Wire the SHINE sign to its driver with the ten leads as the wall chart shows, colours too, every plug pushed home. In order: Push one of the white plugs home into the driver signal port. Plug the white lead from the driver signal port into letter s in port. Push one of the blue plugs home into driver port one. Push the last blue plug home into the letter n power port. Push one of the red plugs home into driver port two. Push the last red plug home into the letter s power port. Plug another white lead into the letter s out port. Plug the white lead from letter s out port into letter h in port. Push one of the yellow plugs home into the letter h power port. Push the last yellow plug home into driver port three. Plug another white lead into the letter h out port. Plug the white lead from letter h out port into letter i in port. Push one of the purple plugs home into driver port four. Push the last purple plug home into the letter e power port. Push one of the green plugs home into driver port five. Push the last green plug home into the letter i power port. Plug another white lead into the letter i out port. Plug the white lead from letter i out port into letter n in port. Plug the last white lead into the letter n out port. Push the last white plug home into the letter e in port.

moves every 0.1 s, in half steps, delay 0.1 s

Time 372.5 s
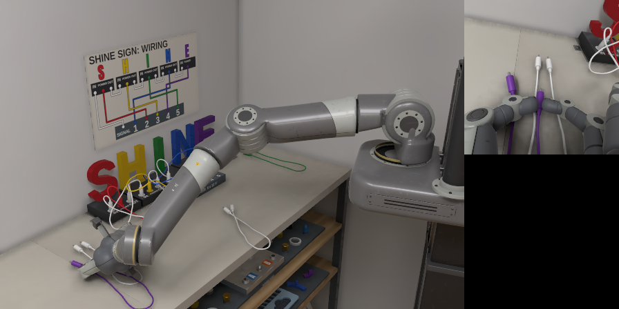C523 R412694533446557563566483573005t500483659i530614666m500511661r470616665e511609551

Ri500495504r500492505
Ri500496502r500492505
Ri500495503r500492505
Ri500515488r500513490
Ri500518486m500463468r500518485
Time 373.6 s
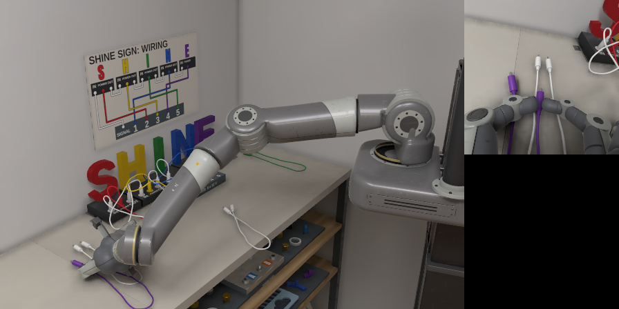C523 R412694533446556563566483573005t500483659i530626655m500511661r470627655e511609551

hold
hold
R500492503
R500476503
R501456501
R501444501
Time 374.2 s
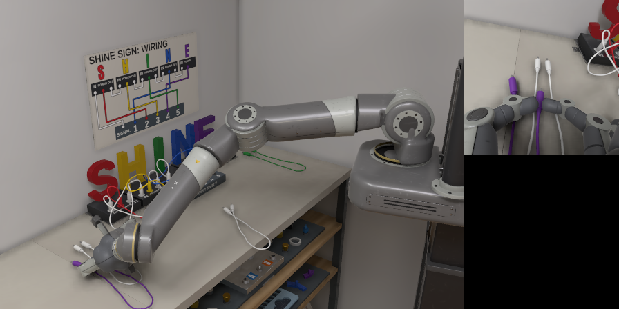C523 R412691533446557563566482573004t500483660i530626655m500510661r470625657e510605553

R500446500
R500458500
R500476500
hold
hold
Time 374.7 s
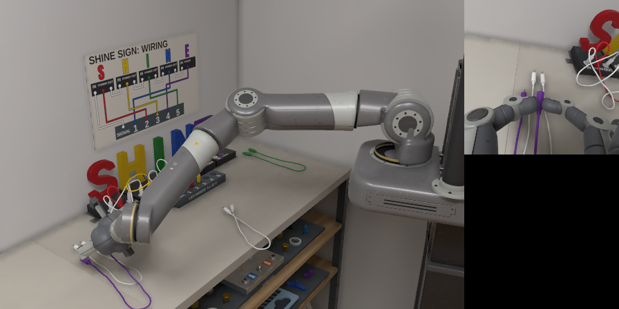C523 R412680533446557563566482573004t500483660i530626655m500510661r470625657e510599555

hold
R501472504e499490511
R505440512499502501500
R514414530486514502500
R523402549472526502500
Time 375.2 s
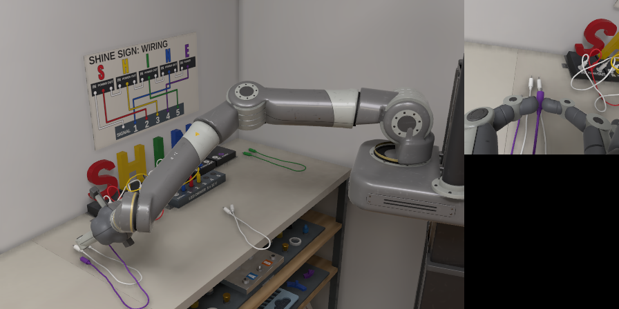C523 R414669536449559563569486571004t500483660i530626655m500510661r470625657e511591560

R529404568459538500500e529428579
R536416584448546496500e538442592
R540428594441546492500e546452601
R544438601440546487500e555460602
R547448608440544485500e559478600
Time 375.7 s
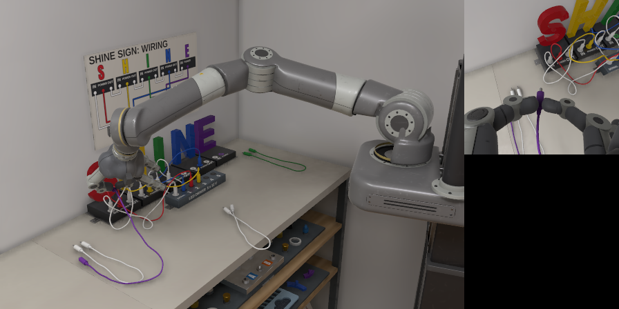C523 R424648558474586543592509539004t500483660i530626655m500510661r470625657e522575585

R547456611438540483500e561494596
R549466613441536483500e558508588
R550474614443534485500e556518579
R551484616445532485500e555522569
R553490617448530488500e554524562
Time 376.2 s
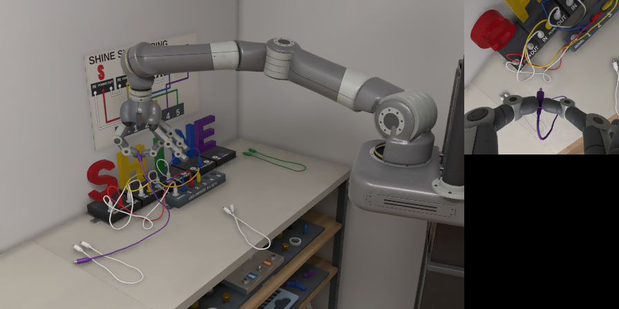C523 R438639588494600497600506501004t500483660i530626655m500510661r470625657e539577609

R554498616454528491500e553532558
R556506614459526494500e553536552
R554512613463524498500e554536548
R554518613467522503500e555540545
R556528609473520506500e553560543
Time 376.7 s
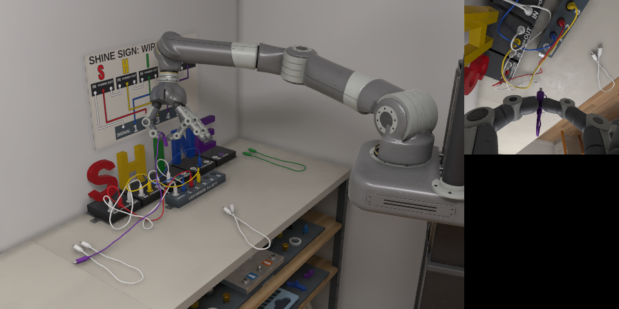C523 R453641619492592461597498476004t500483660i530626655m500510661r470625657e554586624

R555538604477518507500e552570536
R551552600483514511500
R548562594488510511500
R543574583492506510500
R536586572495502507500
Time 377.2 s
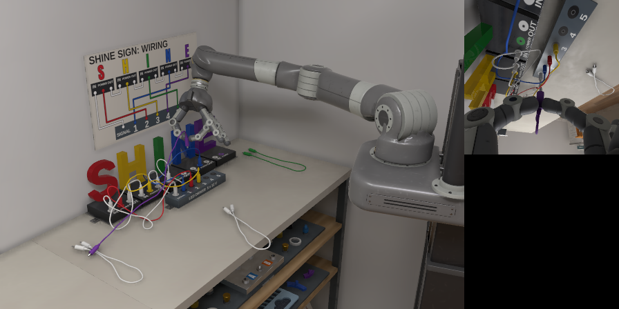C523 R466656645479583448594502465004t500483660i530626655m500510661r470625657e566603631

R527600556498502504500
R519606539
R510588520
R504560504
R512534492
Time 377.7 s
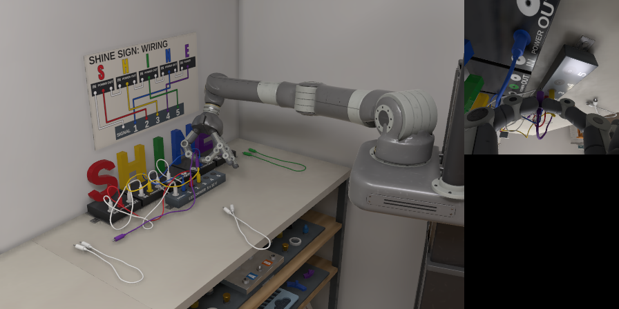C523 R471680655477582447593504464004t500483660i530626655m500510661r470625657e563613628

R525518483e556522522
R534506477e572520526
R537500472e573520523
R534498472
R526498479
